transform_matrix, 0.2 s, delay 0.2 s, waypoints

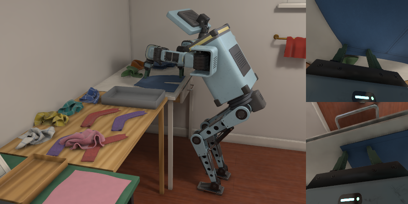R 385 -206 794, 0 0 -100, -16 99 0, 58. L 639 -72 797, 25 5 -97, -16 99 1, 58. Base. Camera -512 2043 1489, 43 -83 -36, -89 -45 -2
right matrix: -0.987 -0.160 0.004 0.385 -0.160 0.987 0.004 -0.206 -0.005 0.003 -1.000 0.794; gripper: 0.058
left matrix: -0.954 -0.157 0.254 0.639 -0.149 0.988 0.050 -0.072 -0.259 0.010 -0.966 0.797; gripper: 0.058
base: 0.000 0.000 0.000

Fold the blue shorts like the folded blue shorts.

right matrix: -0.987 -0.159 0.004 0.384 -0.159 0.987 -0.004 -0.204 -0.003 -0.004 -1.000 0.792; gripper: 0.052
left matrix: -0.954 -0.163 0.251 0.640 -0.154 0.987 0.054 -0.070 -0.257 0.013 -0.966 0.793; gripper: 0.052
